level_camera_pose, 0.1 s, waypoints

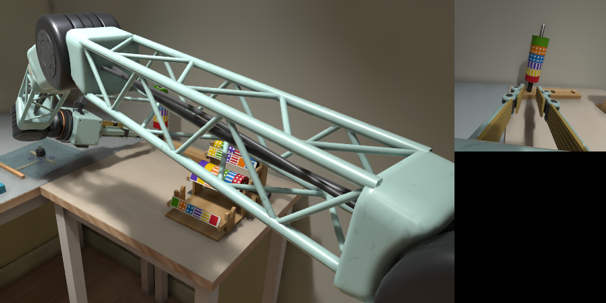R -256 520 1159, 71 30 63, 68 -5 -73, 34. Base. Camera 596, 3 44 90, 100 -7 0
R436630540571530563568495427034 B500500500

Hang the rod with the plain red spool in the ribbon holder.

R440635544574524563565500424034
